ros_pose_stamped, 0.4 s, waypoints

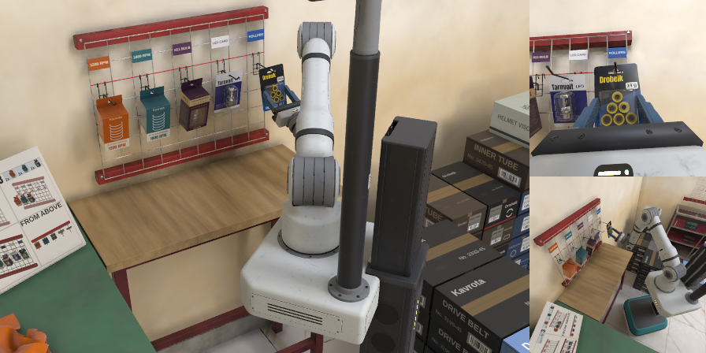R 376 -550 276, 74 -52 42, -59 -81 4, 67. Camera -337 1201 1018, 35 -80 -48, -92 -39 -1
pose: {position: {x: 0.3760, y: -0.5496, z: 0.2760}, orientation: {x: 0.516, y: -0.148, z: 0.799, w: 0.271}}
gripper: {position: 0.0675}

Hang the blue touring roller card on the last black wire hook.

pose: {position: {x: 0.4074, y: -0.5734, z: 0.2712}, orientation: {x: 0.455, y: -0.127, z: 0.835, w: 0.284}}
gripper: {position: 0.0593}
